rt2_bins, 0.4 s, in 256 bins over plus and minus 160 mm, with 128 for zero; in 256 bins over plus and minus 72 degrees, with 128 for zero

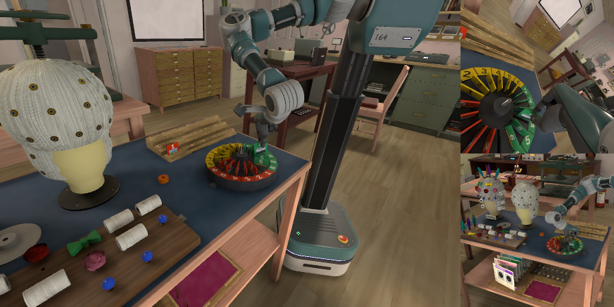R 301 -364 95, -15 7 -99, -95 -29 12, 0, tips 15 39 124, 17 52 126, 6 45 63, -10 42 56, -22 42 51. Base. Camera 943 -396 414, -86 -9 -50, -13 99 4

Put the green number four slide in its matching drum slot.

0 128 128 125 127 128 127 255 128 128 128 128 128 128 128 128 128 128 128 128 128 128 128 128 128 128
